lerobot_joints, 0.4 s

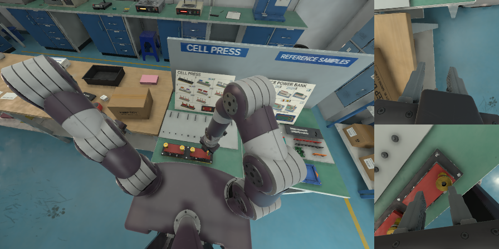R joints -30 19 31 125 -1 5 -112, 283 -60 938, 0 0 -100, -61 -79 0, 39. L joints 54 34 -7 137 -146 -19 -11, 269 411 990, 15 -10 -98, -96 23 -17, 39. Torso joints 780. Base. Camera 9 13 1641, 52 9 -85, 16 -99 0
{"right_j1.pos": -29.9, "right_j2.pos": 19.1, "right_j3.pos": 31.2, "right_j4.pos": 124.6, "right_j5.pos": -0.7, "right_j6.pos": 4.8, "right_j7.pos": -111.6, "right_grip.pos": 41, "left_j1.pos": 54.3, "left_j2.pos": 33.7, "left_j3.pos": -6.7, "left_j4.pos": 137.0, "left_j5.pos": -145.5, "left_j6.pos": -18.5, "left_j7.pos": -11.3, "left_grip.pos": 42, "t1.pos": 779.9, "forward.pos": 0.0, "left.pos": 0.0, "turn_left.pos": 0.0}

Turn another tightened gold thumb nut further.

{"right_j1.pos": -26.0, "right_j2.pos": 22.3, "right_j3.pos": 30.7, "right_j4.pos": 126.4, "right_j5.pos": -4.3, "right_j6.pos": 0.0, "right_j7.pos": -160.5, "right_grip.pos": 41, "left_j1.pos": 54.3, "left_j2.pos": 34.1, "left_j3.pos": -6.5, "left_j4.pos": 136.8, "left_j5.pos": -145.1, "left_j6.pos": -18.3, "left_j7.pos": -11.7, "left_grip.pos": 42, "t1.pos": 781.5, "forward.pos": 0.0, "left.pos": 0.0, "turn_left.pos": 0.0}
